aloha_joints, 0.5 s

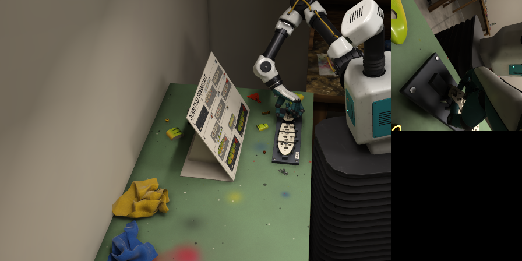R joints -23 115 125 -37 63 18, 264 -194 30, 12 47 -88, -96 28 2, 16, tips 16 24 106, 18 67 107, 6 43 68, -10 42 60, -22 40 54. Torso joints 204. Base. Camera 669 1309 1226, -2 -78 -63, -100 7 -5
[-0.394, 2.006, 2.183, -0.651, 1.100, 0.310, 0.16, 0.016, 0.024, 0.106, 0.018, 0.067, 0.107, 0.006, 0.043, 0.068, -0.010, 0.042, 0.060, -0.022, 0.040, 0.054, 0.204, 0.000, 0.000, 0.000]

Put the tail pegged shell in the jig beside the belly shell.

[-0.423, 1.976, 2.172, -0.661, 1.088, 0.276, 0.14, 0.017, 0.026, 0.106, 0.018, 0.064, 0.106, 0.006, 0.043, 0.069, -0.010, 0.042, 0.060, -0.021, 0.040, 0.054, 0.204, 0.000, 0.000, 0.000]
